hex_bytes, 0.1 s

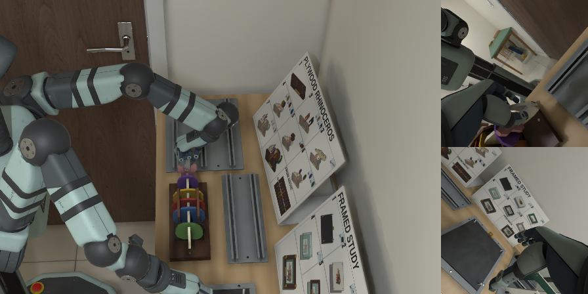R -63 1264 657, 0 100 0, 100 0 7, 81, tips 13 -10 103, 18 89 104, 3 90 105, -11 90 102. L -77 1409 1164, -4 100 -6, 100 5 8, 12, tips 13 -22 105, 13 -57 106, 5 -37 61, -8 -34 55. Base. Camera 1522, 1 76 65, 100 -1 0

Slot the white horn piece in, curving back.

8008008008008008000008008008008008008008008008008008008007FB7FB7A6800800800B928018328007FF7D3800800800800800800800800800800
